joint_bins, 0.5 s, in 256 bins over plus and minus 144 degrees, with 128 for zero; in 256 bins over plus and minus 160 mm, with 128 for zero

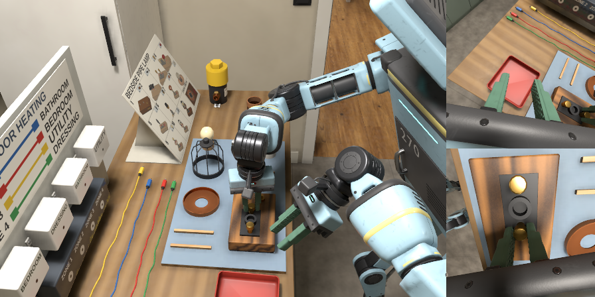R joints 88 14 -66 84 66 -105 157, 518 -52 86, -1 0 -100, 100 -8 -1, 19. L joints 108 45 -79 129 -130 95 84, 506 178 240, 71 6 -71, 8 -100 0, 35. Torso joints 461. Base. Camera 680 700 927, -10 -76 -64, -99 16 -4

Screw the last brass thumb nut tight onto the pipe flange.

131 129 124 128 132 131 92 71 128 128 128 128 128 128 128 81 128 128 128 128
